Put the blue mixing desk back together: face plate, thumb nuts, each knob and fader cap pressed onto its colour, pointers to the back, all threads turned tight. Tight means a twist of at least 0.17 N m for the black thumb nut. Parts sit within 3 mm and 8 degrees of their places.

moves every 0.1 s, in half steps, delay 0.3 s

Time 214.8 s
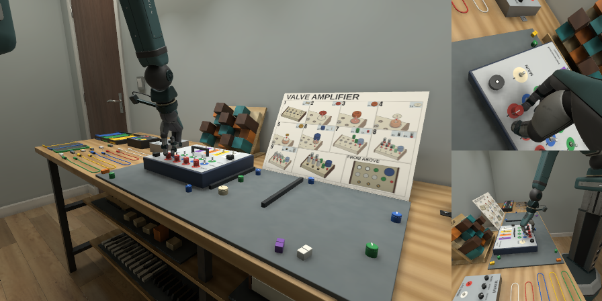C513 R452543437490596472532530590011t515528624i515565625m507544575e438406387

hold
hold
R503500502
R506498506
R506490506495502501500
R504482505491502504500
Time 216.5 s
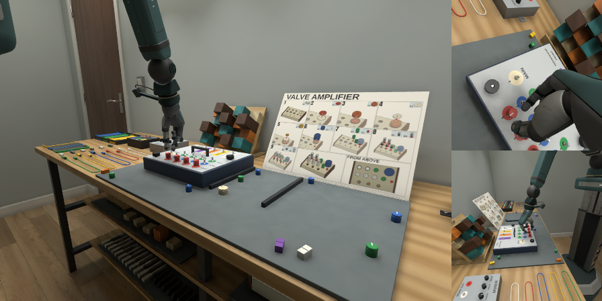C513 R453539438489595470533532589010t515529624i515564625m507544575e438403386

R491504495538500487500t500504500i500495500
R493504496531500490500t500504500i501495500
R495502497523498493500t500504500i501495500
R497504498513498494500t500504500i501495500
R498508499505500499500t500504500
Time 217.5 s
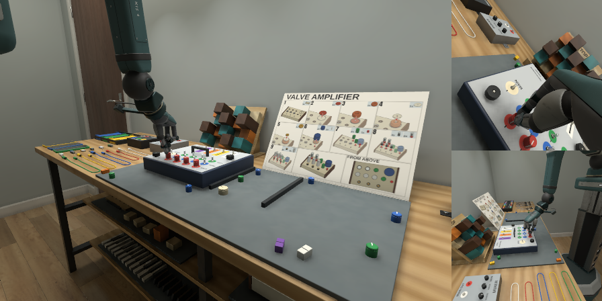C513 R450541438503600508533491594000t515539625i517551625m507544575e437405387

R500528500t501510497i501493497m500500497
R500530500t501515495i502487495m500500497
Rt502515495m500500497
Ri503485494m500500497
R502530501
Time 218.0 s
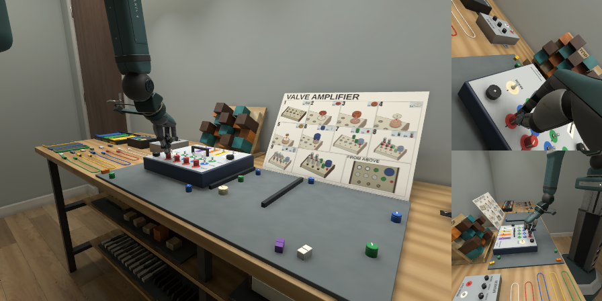C513 R450541438503600509533490594000t514540624i517551625m507544570e437406388

R502526501m500500498
R502510501t502507497i502492497m500500501
R504490498497498498500t501496499i500505499m500500505
R510478483498494492500t501488500i498516501m500500506
R521472461498488483500t500487500i498515500m499500506
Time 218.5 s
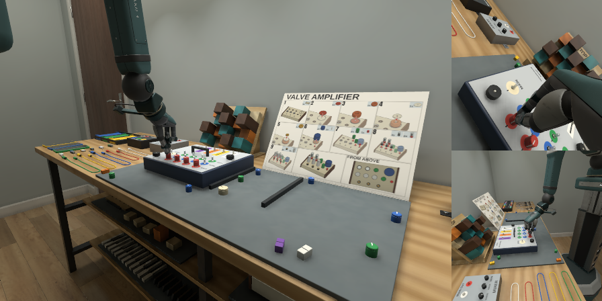C513 R450541438503600509533491594000t515541624i517551625m507544566e437406387

R534484434497482473500
R545502415493476464500
R552518403490474457500m500500501
R554524400490476454500
R553530406489480459500
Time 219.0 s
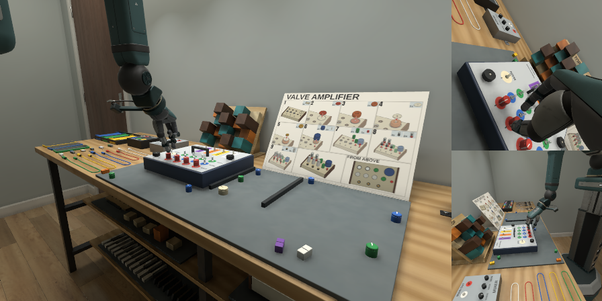C513 R458537425521597507518489598012t515528624i516565625m506544574e441401383

R547536416487482462500
R533538440490488473500
R519536467495494485500
R511522485
hold
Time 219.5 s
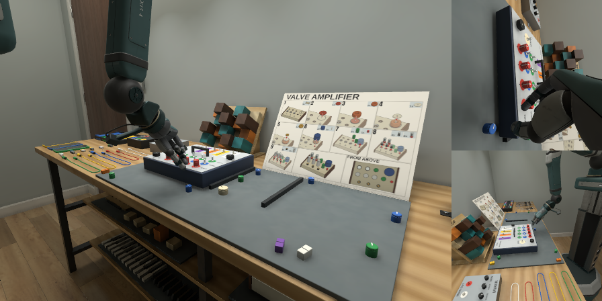C513 R471545403552585505497496600012t515527624i516566625m506544574e454412382

R501500498500500500500
R500500500
R500504500
R502524501
R502542501
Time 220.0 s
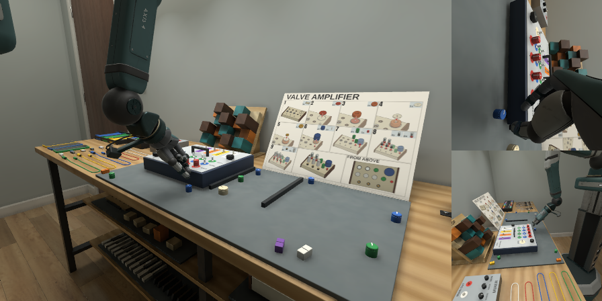C513 R472548401555584505496497600012t515527624i516566625m506544574e456415382

R502546501
R500540500
R500524500
hold
hold
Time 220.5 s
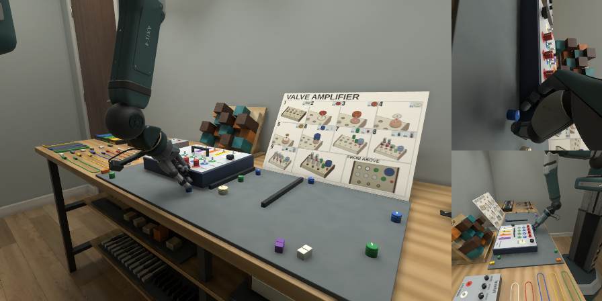C513 R472556401555584505496497600013t515527624i516566625m506544574e457423383

hold
Rt500505500i500496500
R500500500
Ri500496500
Rt500504500i500495500
Ri500495500
Rt500499500i500499500
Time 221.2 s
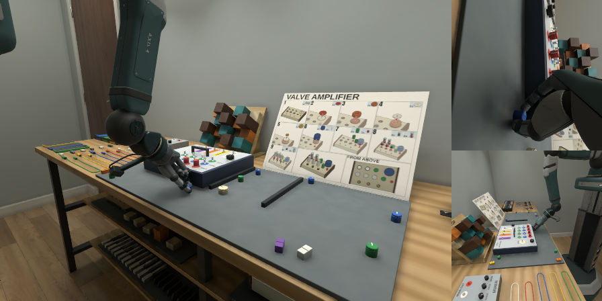C513 R472558401555584505496497600007t515531624i516563625m506544574e457426384

Rt501504499i501496498m500500499
Rt501507498i501493497m500500497
Rt501508498i501494498
Rt501509498i501494499m500500497
Rt501508498m500500497
